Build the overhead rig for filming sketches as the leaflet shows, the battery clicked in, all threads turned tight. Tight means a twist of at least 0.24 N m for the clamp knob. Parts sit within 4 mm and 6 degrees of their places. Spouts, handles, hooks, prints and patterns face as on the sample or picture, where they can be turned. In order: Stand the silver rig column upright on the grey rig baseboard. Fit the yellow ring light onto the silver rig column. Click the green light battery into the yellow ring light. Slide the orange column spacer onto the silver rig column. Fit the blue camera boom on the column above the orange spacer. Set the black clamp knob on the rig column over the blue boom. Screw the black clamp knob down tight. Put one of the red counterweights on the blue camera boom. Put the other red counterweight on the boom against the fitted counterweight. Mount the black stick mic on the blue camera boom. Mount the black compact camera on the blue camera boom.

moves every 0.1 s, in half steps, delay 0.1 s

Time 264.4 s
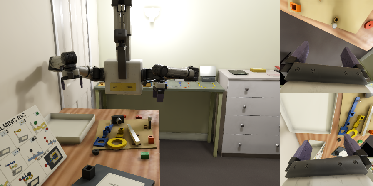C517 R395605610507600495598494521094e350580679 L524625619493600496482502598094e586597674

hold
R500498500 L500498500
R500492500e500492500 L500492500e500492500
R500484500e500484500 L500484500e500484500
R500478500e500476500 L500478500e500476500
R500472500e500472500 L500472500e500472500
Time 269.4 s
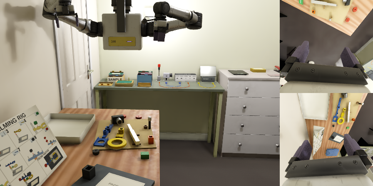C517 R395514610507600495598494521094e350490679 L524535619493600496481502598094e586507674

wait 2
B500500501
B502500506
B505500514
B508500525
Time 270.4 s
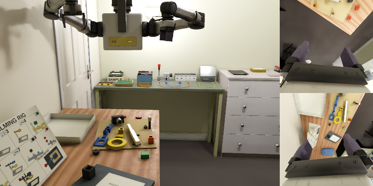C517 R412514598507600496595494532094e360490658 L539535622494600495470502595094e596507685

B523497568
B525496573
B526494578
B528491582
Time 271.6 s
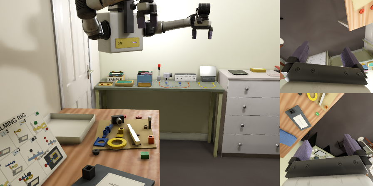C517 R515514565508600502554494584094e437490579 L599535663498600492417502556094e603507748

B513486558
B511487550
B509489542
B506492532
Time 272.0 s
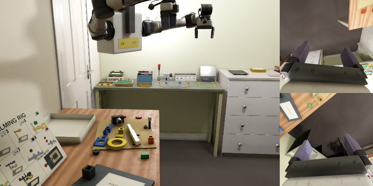C517 R538514568507600503540494591094e457490570 L605535678499600492409502542094e596507762

B504494522
B502497512
hold
hold
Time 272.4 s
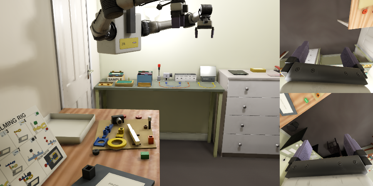C517 R545514570507600503535495594094e463490568 L607535684499600492407502537094e593507766

hold
hold
hold
hold
R502502501
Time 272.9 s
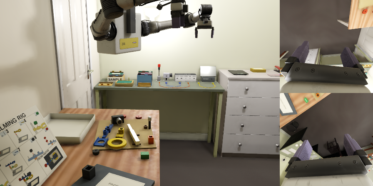C517 R545514570507600503535494594094e463490568 L607535684499600492407502537094e593507766

R506506506502498497500
R514510512506496494500
R519514518510496492500
R527520525512494489500
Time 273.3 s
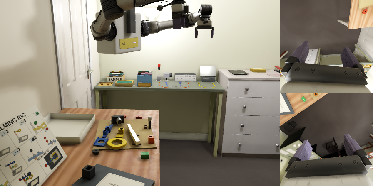C517 R548516572511599507533490594094e464491568 L607535684499600492407502537094e593507766

R531526533514494486500
R538528540518492483500
R542528545522492481500
R545530552526492476500
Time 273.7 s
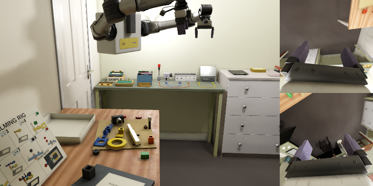C517 R555522580521596521526474593094e466497567 L607535684499600492407502537094e593507766

R547530558530494474500e513554492
R547526563533494472500e513560492
R550520565537496470500e516566494
R547514566540498469500e511570495
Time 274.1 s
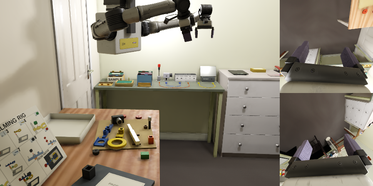C517 R565527593537583543515450585094e469509565 L607535684499600492407502537094e593507766

R546510565546500468500
R544502561548504467500
R539494553551508467500
R536488543554514466500e498588503
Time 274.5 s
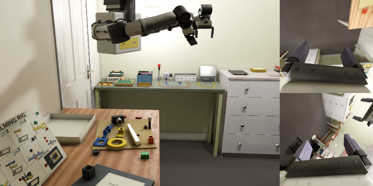C517 R574528606554554565502422563094e470524565 L607535684499600492407502537094e593507766

R532486531558518467500
R527484521562522472500
R524486511564524476500
R517490500568528478500
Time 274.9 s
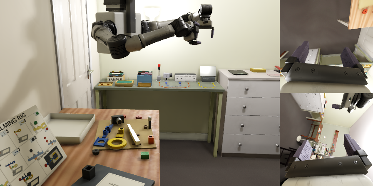C517 R580524610571511570491404525094e469543567 L607535684499600492407502537094e593507766

R513498485570530482500
R506508470574532487500
R501522467577534494500
R495538465580534499500
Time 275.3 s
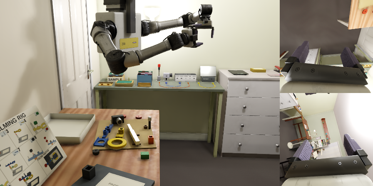C517 R581525606583476551483403483094e467558572 L607535684499600492407502537094e593507766

R489552459580534503500
R481568449580536506500
R473582441581538509500
R462598438581538511500
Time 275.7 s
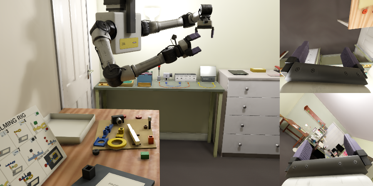C517 R578539595592462504474430433094e458584586 L607535684499600492407502537094e593507766

R452610439579538515500
R441624444577540518500
R430634450575542521500
R418640461572542522500
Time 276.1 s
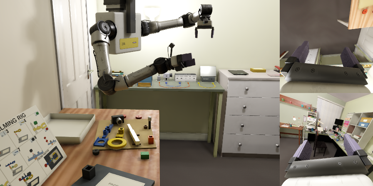C517 R566564583591484461458469414094e447599601 L607535684499600492407502537094e593507766

R408642472566540523500e438548571
R402642485565540525500
R395636495561540527500
R390632506557538526500
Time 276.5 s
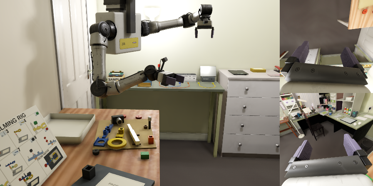C517 R546593579576524439437499422094e434608616 L607535684499600492407502537094e593507766

R386624515554536527500
R385612524550536526500
R387600532547534527500
R391590537543530526500
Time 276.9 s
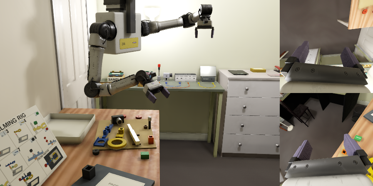C517 R522617584552559438419510442094e421612630 L607535684499600492407502537094e593507766

R396576541538528526500
R403564541533526522500e457500546
R412554542530522520500
R419542537525520520500
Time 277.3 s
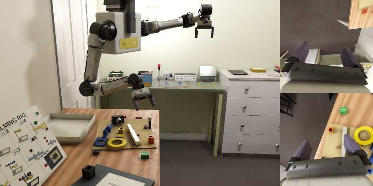C517 R501631592530580448408508461094e411612640 L607535684499600492407502537094e593507766

R429534537524518518500
R440526532519514515500
R451522527515512513500
R462516520512510511500
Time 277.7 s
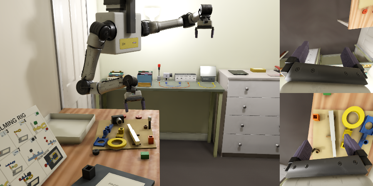C517 R487637598515589458404502472094e406611647 L607535684499600492407502537094e593507766

R477508513507506507500
R486504507505502503500
hold
hold
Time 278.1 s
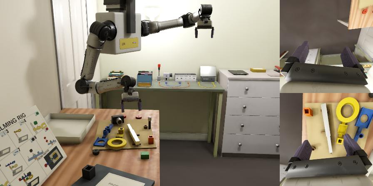C517 R484638600511592461403500474094e404611649 L607535684499600492407502537094e593507766

hold
R501516498499500502460
R501534498499500502460
R501542498500500500460e496498499
R502542497e496498499
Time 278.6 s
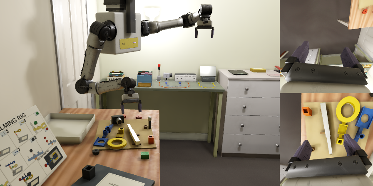C517 R484643600510592461403500474094e404611649 L607535684499600492407502537094e593507766

R502542494498500499460e498498499
R502542497498500499464
R502542497
R502542497
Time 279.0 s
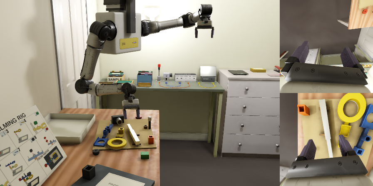C517 R484652599510591460403500474059e404611649 L607535684499600492407502537094e593507766

R502542494
R501542491
R503542488
R505542486
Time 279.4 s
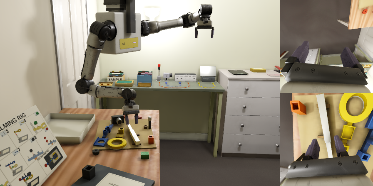C517 R485661598510591460403500474045e406611649 L607535684499600492407502537094e593507766

R504546483
R503548481
R505540482
R503530485
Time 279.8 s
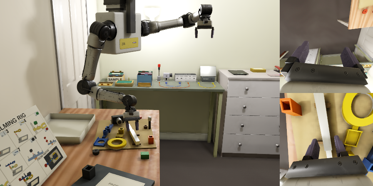C517 R486670594510591460403500474045e409612647 L607535684499600492407502537094e593507766

R500516493
R499506497
hold
hold
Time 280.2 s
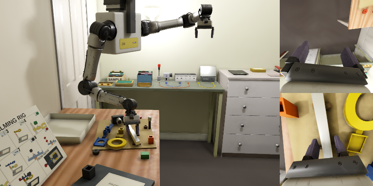C517 R486673593511591460403500474045e410612646 L607535684499600492407502537094e593507766

R500498500500502500472
hold
hold
hold
hold
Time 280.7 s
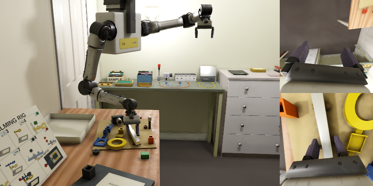C517 R486673593510591460403500475037e410612647 L607535684499600492407502537094e593507766

hold
hold
hold
R500496500500500500492
R499476497500498500500e491498489
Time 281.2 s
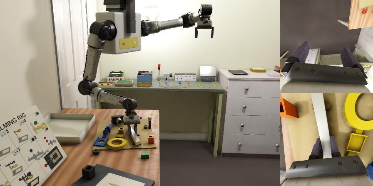C517 R486673593510591460403500475023e410612647 L607535684499600492407502537094e593507766

R497452491502496501500e483494482
R488440471508488503500e473488458
R480440455514478505500
R475450447517470507500
